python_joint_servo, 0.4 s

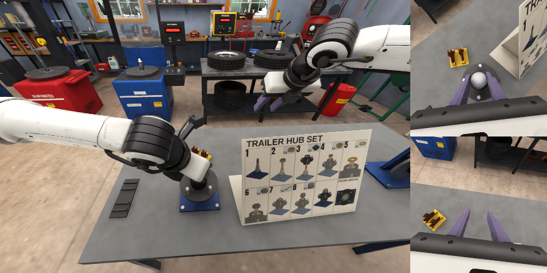R joints 124 49 -113 106 -98 67 58, 583 -241 1082, 57 0 -82, 0 -100 0, 50. L joints 98 28 -96 127 -111 73 70, 403 5 965, 38 -26 -89, -56 -83 0, 44. Torso joints 362. Base. Camera 153 -4 1338, 74 -3 -67, -5 -100 0
right.servo_j([2.160, 0.863, -1.980, 1.849, -1.709, 1.165, 1.014])
right.gripper.move(0.050)
left.servo_j([1.711, 0.488, -1.673, 2.221, -1.941, 1.280, 1.221])
left.gripper.move(0.044)
torso.move(0.362)
base.move(0.000, 0.000, 0.000)

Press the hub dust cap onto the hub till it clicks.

right.servo_j([2.157, 0.861, -1.981, 1.843, -1.708, 1.163, 1.010])
left.servo_j([1.687, 0.478, -1.697, 2.211, -1.976, 1.273, 1.227])
left.gripper.move(0.034)
